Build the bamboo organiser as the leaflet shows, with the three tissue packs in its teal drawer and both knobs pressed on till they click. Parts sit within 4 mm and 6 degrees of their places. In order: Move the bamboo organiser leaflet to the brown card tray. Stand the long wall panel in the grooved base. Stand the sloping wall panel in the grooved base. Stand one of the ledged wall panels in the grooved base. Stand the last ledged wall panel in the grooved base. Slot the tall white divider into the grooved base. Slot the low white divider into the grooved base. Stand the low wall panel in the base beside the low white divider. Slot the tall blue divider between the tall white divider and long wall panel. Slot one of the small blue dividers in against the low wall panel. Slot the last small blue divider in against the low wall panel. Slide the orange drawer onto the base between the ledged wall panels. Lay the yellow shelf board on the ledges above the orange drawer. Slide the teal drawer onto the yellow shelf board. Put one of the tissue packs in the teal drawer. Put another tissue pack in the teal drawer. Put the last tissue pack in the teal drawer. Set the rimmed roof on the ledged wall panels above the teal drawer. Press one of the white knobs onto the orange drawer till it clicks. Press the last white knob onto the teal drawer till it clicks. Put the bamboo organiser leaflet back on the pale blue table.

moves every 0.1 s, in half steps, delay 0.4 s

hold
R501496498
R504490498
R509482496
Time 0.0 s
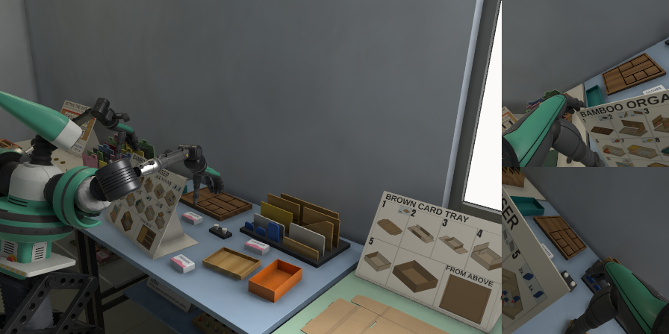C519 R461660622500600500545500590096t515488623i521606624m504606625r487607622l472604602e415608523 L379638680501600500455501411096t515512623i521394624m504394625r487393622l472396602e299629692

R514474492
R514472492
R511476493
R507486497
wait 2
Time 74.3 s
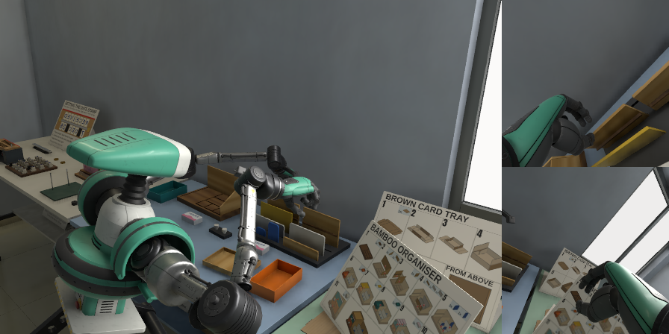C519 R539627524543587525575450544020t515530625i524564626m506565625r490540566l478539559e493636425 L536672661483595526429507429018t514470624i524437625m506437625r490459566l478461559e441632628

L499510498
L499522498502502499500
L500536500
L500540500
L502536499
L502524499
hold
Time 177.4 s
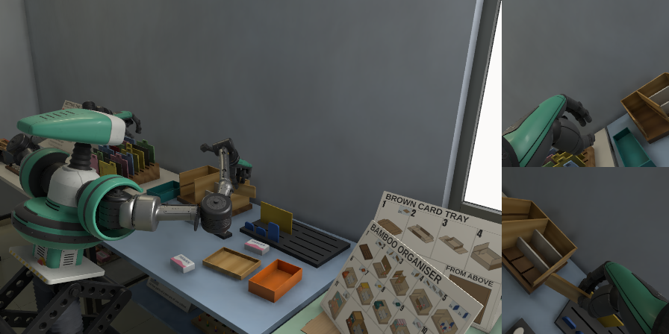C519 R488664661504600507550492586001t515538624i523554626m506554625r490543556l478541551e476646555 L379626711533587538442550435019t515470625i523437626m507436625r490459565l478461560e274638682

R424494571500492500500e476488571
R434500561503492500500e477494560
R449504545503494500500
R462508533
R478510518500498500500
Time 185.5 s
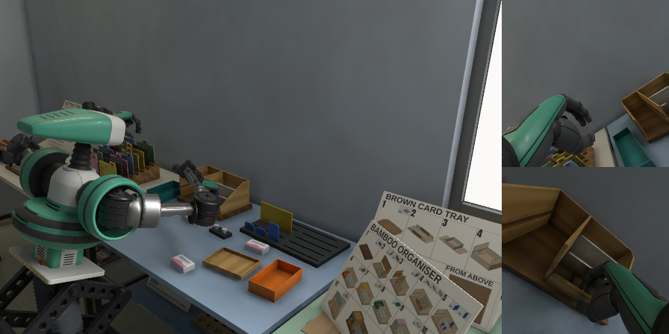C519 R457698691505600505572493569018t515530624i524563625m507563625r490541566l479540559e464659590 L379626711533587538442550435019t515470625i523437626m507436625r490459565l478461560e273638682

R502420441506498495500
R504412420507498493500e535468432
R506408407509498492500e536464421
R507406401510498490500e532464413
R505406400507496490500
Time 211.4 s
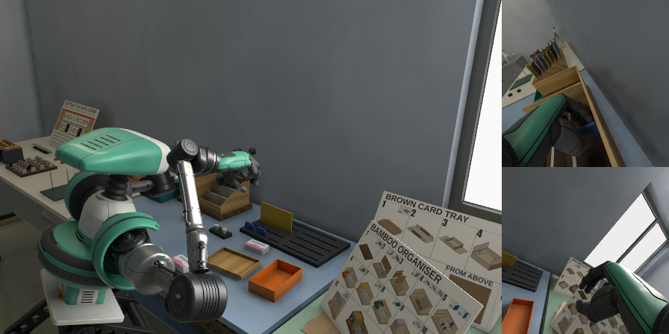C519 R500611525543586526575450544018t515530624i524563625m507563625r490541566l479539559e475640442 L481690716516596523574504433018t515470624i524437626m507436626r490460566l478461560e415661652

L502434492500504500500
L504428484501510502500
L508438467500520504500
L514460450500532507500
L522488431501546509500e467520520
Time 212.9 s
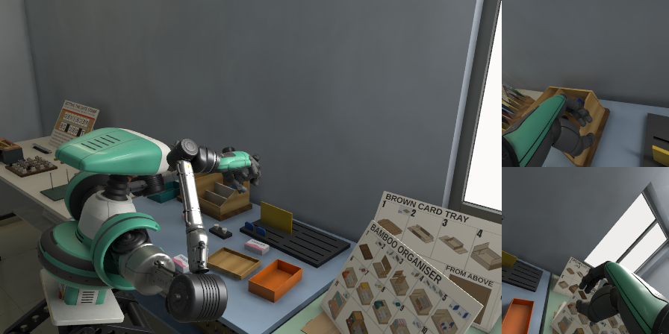C519 R500611525543587526575450544018t515530624i524563625m507563625r490541566l479539559e475640442 L492678680514598513501513401018t515470624i524437626m507436626r490460566l478461560e406664657

L528530414500556512500e504508495
L521534427499548510500
L517534446497536507500
L510534466498522504500
L504528484498512501500
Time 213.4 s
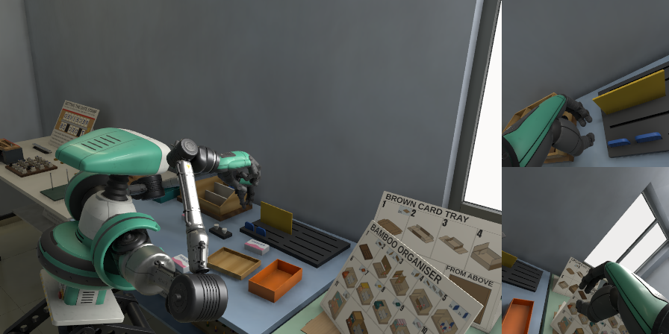C519 R500611525543586526575450544018t515530624i524563625m507563625r490541566l479539559e476640442 L499684656508599507449510415018t515470624i524437626m507436626r490460566l478461560e406668657

L501516495500504500500
hold
hold
hold
R498498501 L498498501
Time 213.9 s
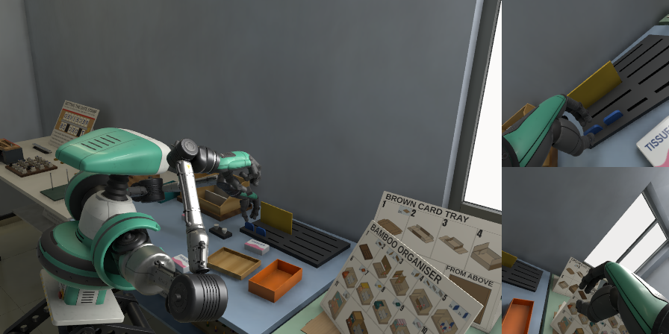C519 R500611525543587526575450544018t515530624i524563625m507563625r490541566l479539559e475640442 L503693645505600505430507429018t515470624i524437626m507436626r490460566l478461560e406671655

R497488499e502492503 L498484501e499502491
R493470497501500497500e502478503 L499466498501500497500e500500477
R492450495e499460503 L499446498e500488465
R492442495e502452508 L496438498e501478462
R496440498e509452515 L497438499e504472463
R501452502e503456510 L502452499e500472468
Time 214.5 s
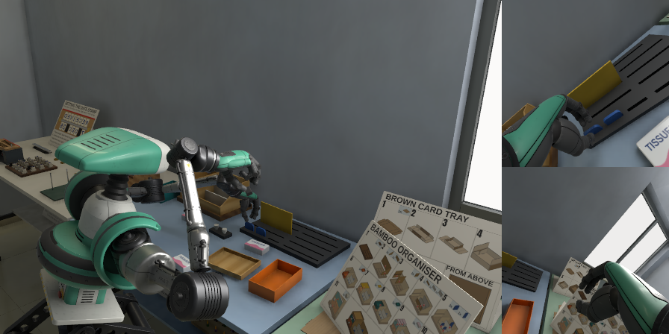C519 R500609525543586526574450544018t515530624i524563625m507563625r490541566l479539559e476640442 L503691646505600505430507429018t515470624i524437626m507436626r490460566l478461560e406671655

R502458503e497460502 L503460501e499470470
R501462502e493460500 L500464500e497470472
R501460502e497462502 L500462500e498472469
R504466502e495464499 L500468500e498476464
R505478504498500501500e489470493 L503482501e497484463
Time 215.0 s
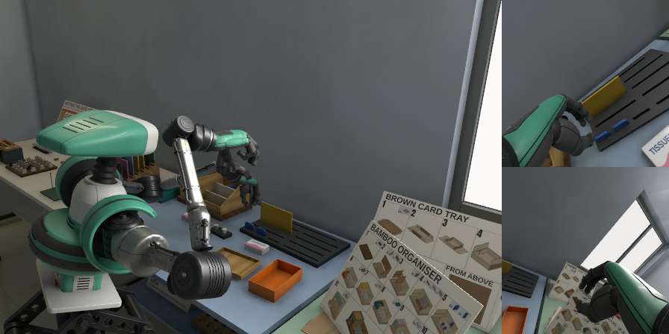C519 R499596525544586526574449544018t515530624i524563625m507563625r490541566l479539559e477629445 L502677645506600505430508429018t515470624i524437626m507436626r490460566l478461560e406666646

R504494502e494488497 L502498499e499500470
R503500501 L500506500501500502500e503508485
R503502501
L501494502500500500500
L500494500
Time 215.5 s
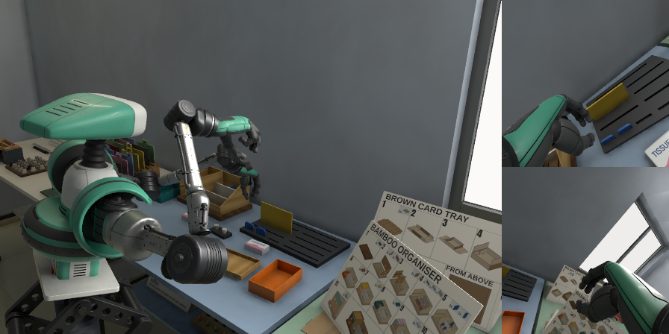C519 R499588525544586525574450544018t515530624i524563625m507563625r490541566l479539559e476620444 L503669646505600505430508429018t515470624i524437626m507436626r490460566l478461560e406659638

hold
B503500502
B508500507
B511500510
B508500508
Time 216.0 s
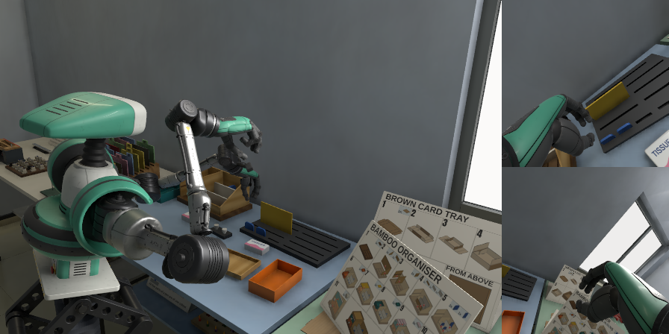C519 R500588526544586525574450544018t515530624i524563625m507563625r490541566l479539559e476620445 L503670646505600505430507429018t515470624i524437626m507436626r490460566l478461560e406660636

hold
hold
hold
hold
hold
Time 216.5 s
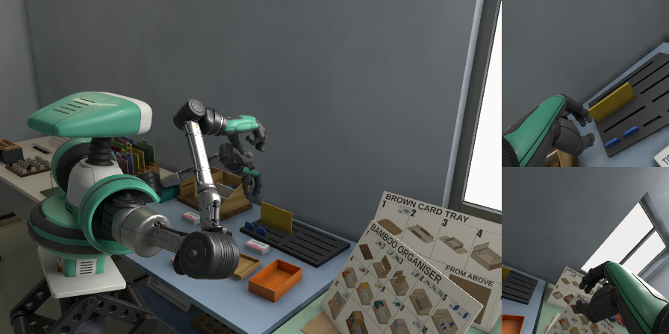C519 R504589531543587526574450546018t515530624i524563625m507563625r490541566l479539559e481620448 L504671651504600505432507427018t515470624i524437626m507436626r490460566l478461560e407660638

hold
hold
hold
hold
hold
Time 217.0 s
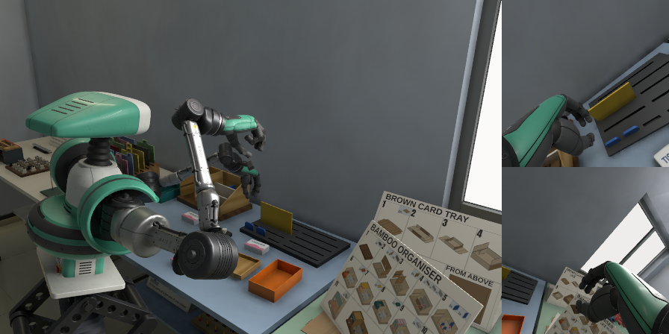C519 R503588530543586526573450546018t515530624i524563625m507563625r490541566l479539559e481620448 L503670650505600505432507427018t515470624i524437626m507436626r490460566l478461560e407660638

L498514501
L496532502
L496558500
L496574500500502500500
L496580500
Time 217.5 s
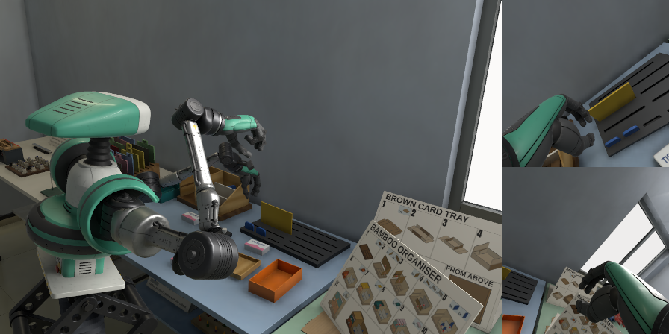C519 R503588530543586526573450546018t515530624i524563625m507563625r490541566l479539559e481620449 L503670650505600505432507427018t515470624i524437626m507436626r490460566l478461560e407660639

L496574502
L498554501
L500532500
L500512500
hold
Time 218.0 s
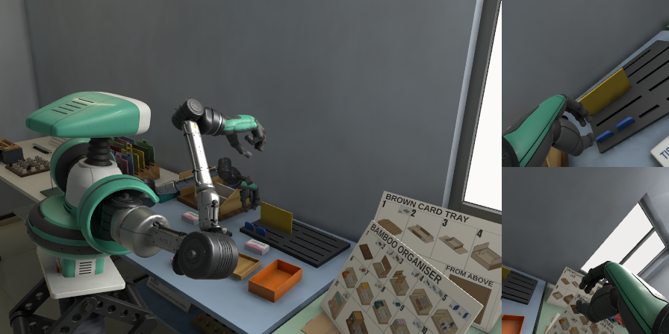C519 R503588530543586526573450546018t515530624i524563625m507563625r490541566l479539559e481620449 L502686650505600506431507428018t515470624i524437626m507436626r490460566l478461560e402666637

hold
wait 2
L500510500
L500524500
L500540500
L500544500501500497500
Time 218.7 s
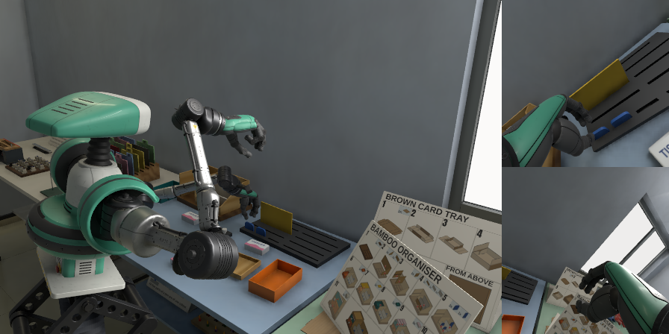C519 R503588530543586526573450546018t515530624i524563625m507563625r490541566l479539559e481620449 L502692650505600506431507428018t515470624i524437626m507436626r490460566l478461560e400669636

L498538501
L498524501
hold
L499504498
hold
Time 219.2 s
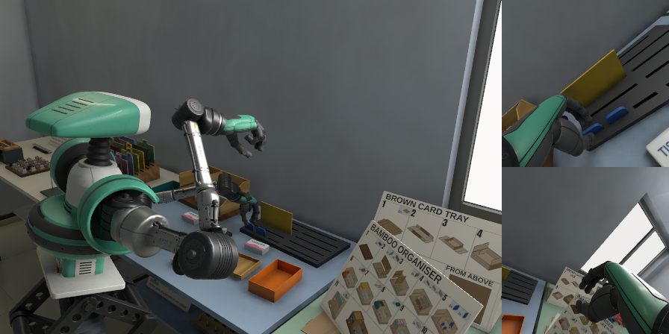C519 R503588530543586526573450546018t515530624i524563625m507563625r490541566l479539559e481620449 L502700650505600506431508428018t515470624i524437626m507436626r490460566l478461560e398671635

L500500500
hold
Lt500496500i500507499m500506499
hold
Li500506500m500506500
Lt500497500i500505500m500505500
Lt500497500i500505500m500505500
Lt500496500i500505500m500505500
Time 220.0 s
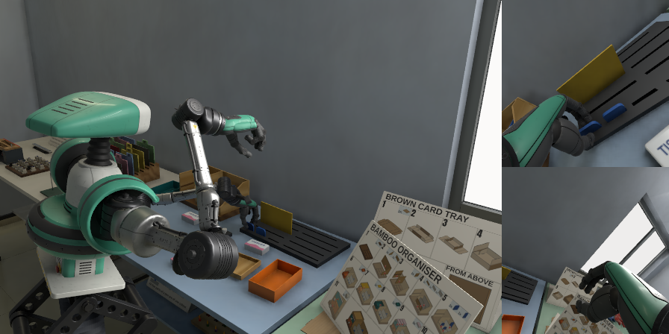C519 R503588530543586526573450546018t515530624i524563625m507563625r490541566l479539559e481620449 L502703650506600506431508428016t515469624i524439626m507438626r490460566l478461560e397672634

Lt500499500i499501500m500501500
Lt501494498i498503498m499502498r500500499l501499499
Lt502488496i498505497m499504497r500500497l501500497
Lt502487495i499506497m499505497l501500497
Li499507498m500506498r500500497l501500497
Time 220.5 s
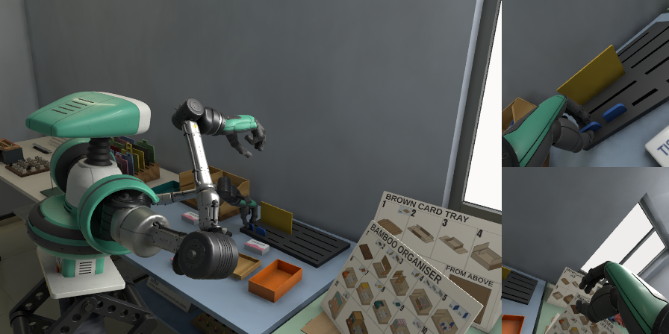C519 R503588530543586526573450546018t515530624i524563625m507563625r490541566l479539559e481620449 L502703651506600506431508428004t515465624i525447626m507446626r490460566l478461560e397672634

Lt501488496r500500497l501500497
Lm500506497
Li498507497r500500497l500500498
hold
Lr500499497l500499498
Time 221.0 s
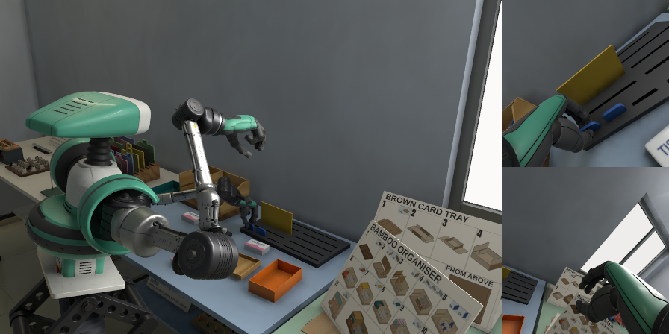C519 R503588530543586526573450546018t515530624i524563625m507563625r490541566l479539559e481620449 L502703650506600506431508428002t515463624i524447625m506446625r490460563l479461556e397672634

L500496500
L500490500
L500482500r500499499l500499499e502490508
L498474501
L494464506500498500500
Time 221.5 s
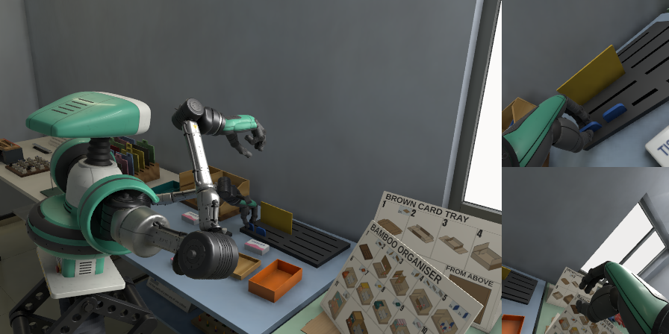C519 R503588530543586526573450546018t515530624i524563625m507563625r490541566l479539559e481620449 L502703651506600506431508428001t515464624i524447625m506447625r490460559l479460553e397672634

L488456511500494500500r500499499l500499499
L479452523500486500500
L466452537498480501500
L452456554498472501500m499505498r499499499
L441458567501466502500
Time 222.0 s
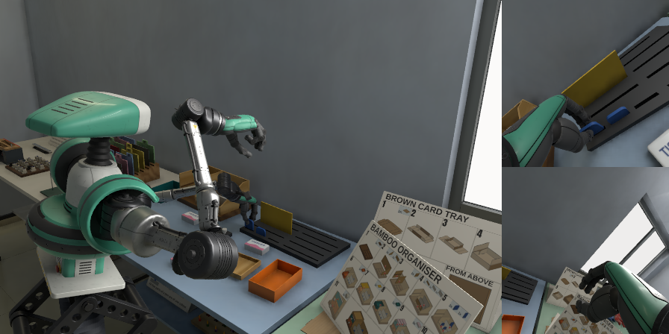C519 R503588530543586526573450546018t515530624i524563625m507563625r490541566l479539559e481620448 L502698651506600506431508428001t515464624i524447625m506447625r490459557l478459552e398670636

L432466576501462502500
L428468581501460502500e472488527
L426472582498458501500e472486527
L427470583498458501500
L427472583498458501500
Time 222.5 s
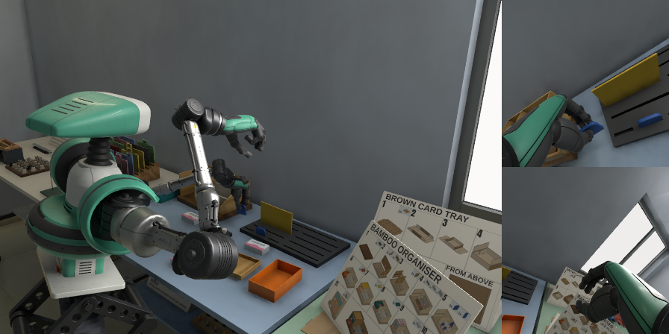C519 R503588530543586526573450546018t515530624i524563625m507563625r490541566l479539559e481620448 L492686661505600507447508416002t515463624i524447625m506447625r490458556l478458551e395668640

L426472582501458502500
L429478578501460502500
L435486572501462502500
L447500561501468502500
L458512548501476502500
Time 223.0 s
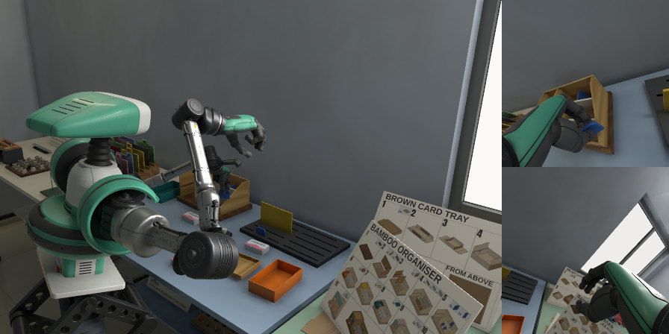C519 R503588530543586526573450546018t515530624i524563625m507563625r490541566l479539559e481620449 L474679682502600506479507402002t515463624i524447625m506447625r490457556l478458551e388665646

L472522532500484500500
L483526519500490500500
L492524507e491502500
L498518501
L500508500
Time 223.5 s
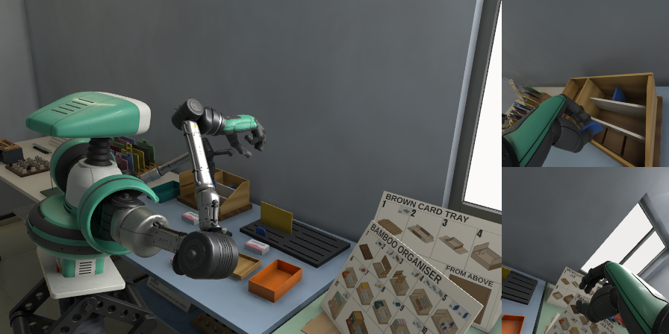C519 R503588530543586526573450546018t515530624i524563625m507563625r490541566l479539559e481620449 L458677699499600507509507401002t515463624i524447625m506447625r490457556l478458551e384663649

hold
hold
hold
hold
L500500500500498500500
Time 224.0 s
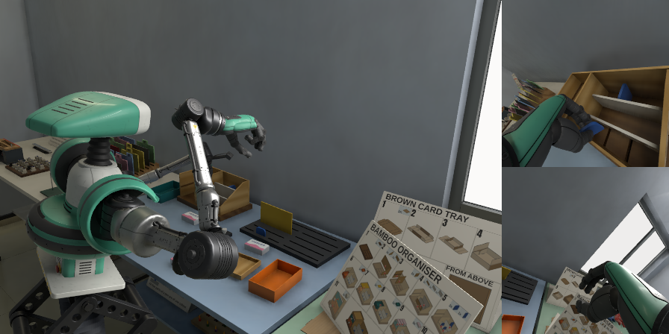C519 R503588530543586526573450546018t515530624i524563625m507563625r490541566l479539559e481620449 L456682701499600507514507401002t515463624i524447625m506447625r490457556l478458551e382663649

L501500502501494502500
L503502501504494503500
L503504501504496503500
L500508500501496502500
L500510500
L500512500
L500512500
L498512501
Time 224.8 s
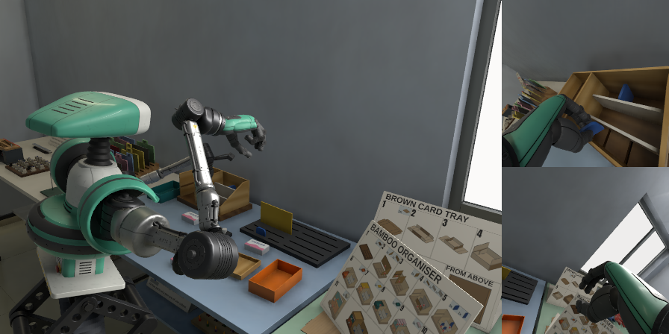C519 R503588530543586526573450546018t515530624i524563625m507563625r490541566l479539559e481620449 L456683701497600508517509402002t515463624i524447625m506447625r490457556l478458551e384663648

L500512500
L500512500
L500510500
L500510500
L500510500
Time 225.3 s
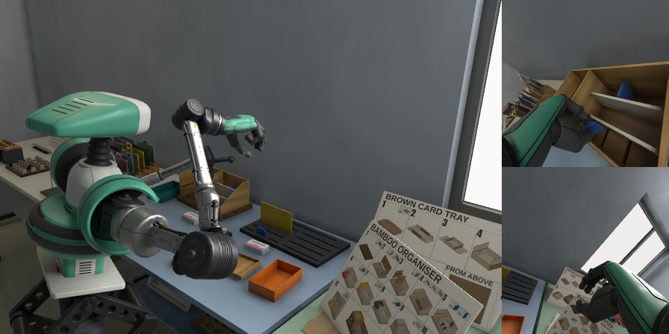C519 R503588530543586526573450546018t515530624i524563625m507563625r490541566l479539559e481620449 L456686702497600508518508402002t515463624i524447625m506447625r490457556l478458551e384664648

L500510500500498500500
L500508500500492500500
L500506500502486499500t500488497m500506497
L500504500502480499500
L499502498500478500500
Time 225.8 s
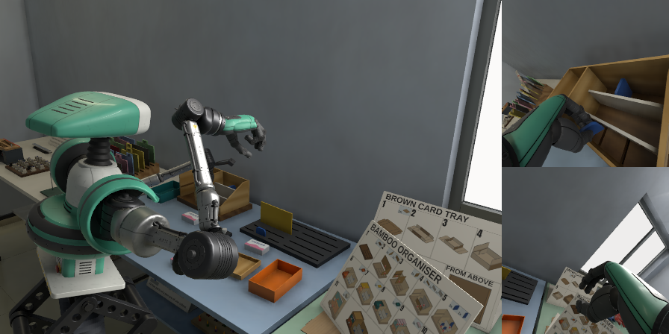C519 R503588530543586526573450546018t515530624i524563625m507563625r490541566l479539559e481620449 L457689702497600508518508402002t515463624i524447625m506447625r490457556l478458551e383665647

L499500498500478500500
L498500501500478500500
L500502500500476500500
L500502500500476500500
L500502500502478499500
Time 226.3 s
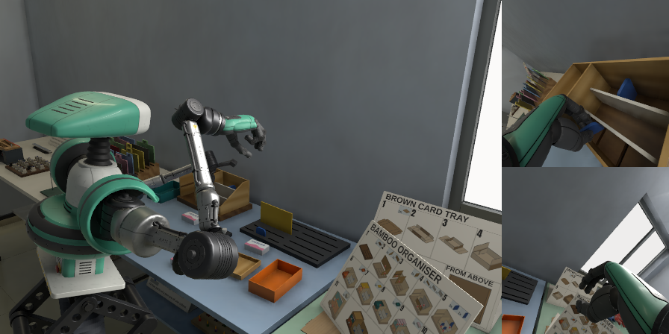C519 R503588530543586526573450546018t515530624i524563625m507563625r490541566l479539559e481620449 L456690702496600508530509405001t514463624i524448625m506447625r490457556l478458551e387665646

L500500500502478499500
L500502500500478500500
L500502500500478500500
L498502501500476500500
L498500501502476499500
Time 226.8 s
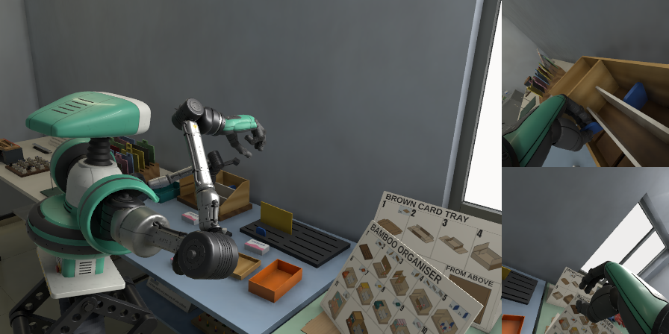C519 R503588530543586526573450546018t515530624i524563625m507563625r490541566l479539559e481620449 L456691701495600507547508412001t514463624i524448625m506447625r490457556l478458551e393664644

L500500500502478499500
L500502500502480499500t501488496e531498481
L500502500499482498500e532502475
L499508498500488500500
L498510501502494499500
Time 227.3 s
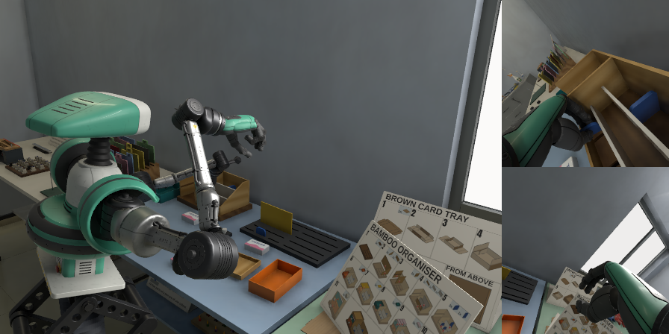C519 R503588530543586526573450546018t515530624i524563625m507563625r490541566l479539559e481620449 L456692702494600506565509424001t514463624i524448625m506447625r490457556l478458551e400662642

L498512501
L498512501
L499510498
L499510498502500499500
L500510500
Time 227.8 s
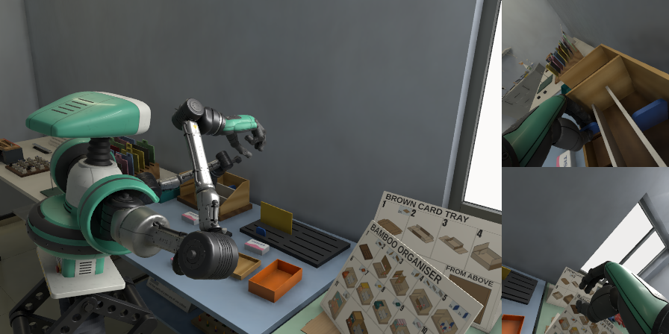C519 R503588530543586526573450546018t515530624i524563625m507563625r490541566l479539559e481620448 L456693701494600506574508433001t514463624i524448625m506447625r490457556l478458551e405662639

L500508500
L500504500
L500502500
hold
hold
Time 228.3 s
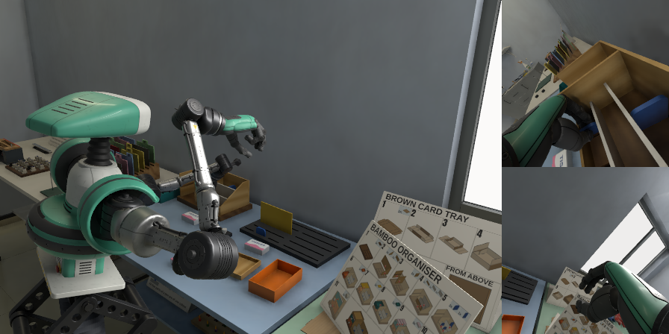C519 R503588530543586526573450546018t515530624i524563625m507563625r490541566l479539559e481620449 L456696701495600507574508433001t514463624i524448625m506447625r490457556l478458551e404663638

Lt502487495
hold
hold
hold
L499500498
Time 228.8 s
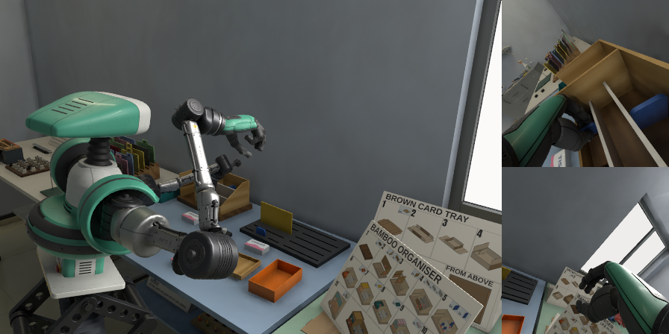C519 R503588530543586526573450546018t515530624i524563625m507563625r490541566l479539559e481620449 L456697701495600507574508433001t514463624i524448625m506447625r490457556l478458551e404663638

hold
L499502498498500501500
hold
hold
hold
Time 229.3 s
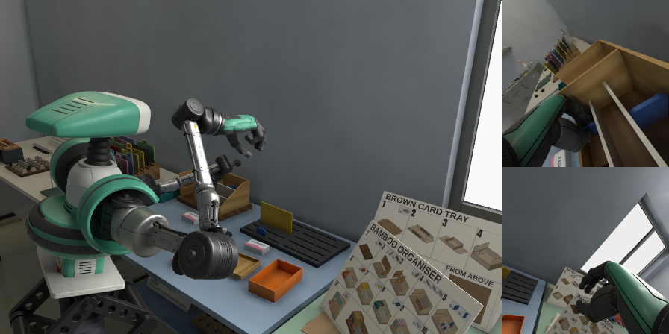C519 R503588530543586526573450546018t515530624i524563625m507563625r490541566l479539559e481620449 L456697701495600507574508433001t514463624i524448625m506447625r490457556l478458551e404663638

hold
hold
hold
hold
hold
hold
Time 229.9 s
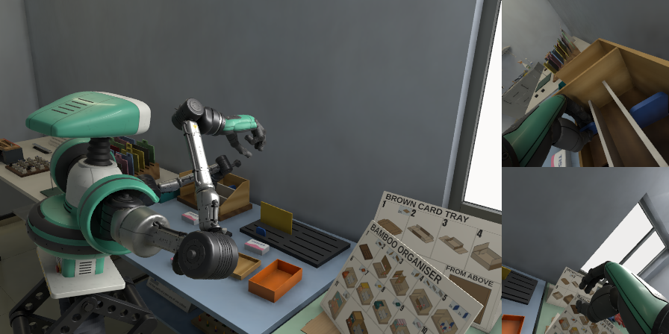C519 R503588530543586526573450546018t515530624i524563625m507563625r490541566l479539559e481620449 L456697701495600506574508433001t514463624i524448625m506447625r490457556l478458551e404663638

L502500499
hold
L501502497
L499504498
hold
L501504502498500501500
L501508502497500504500
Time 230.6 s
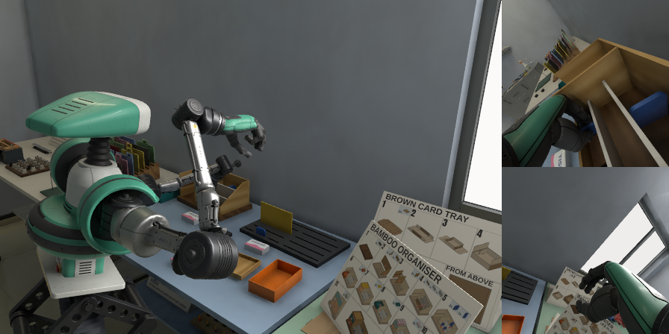C519 R503588530543586526573450546018t515530624i524563625m507563625r490541566l479539559e481620448 L456697701495600506574508433001t514463624i524448625m506447625r490457556l478458551e404663638

L501510502496500505500
L500510500
L500508500
L500508500
L500504500
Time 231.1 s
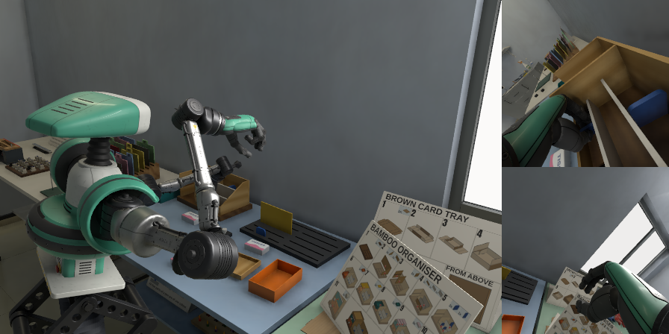C519 R503588530543586526573450546018t515530624i524563625m507563625r490541566l479539559e481620449 L456699701494600505574508433001t514463624i524448625m506447625r490457556l478458551e405663638

hold
hold
hold
Lt501494498i499503499m500503498
Lt500499500i500501500m500501500
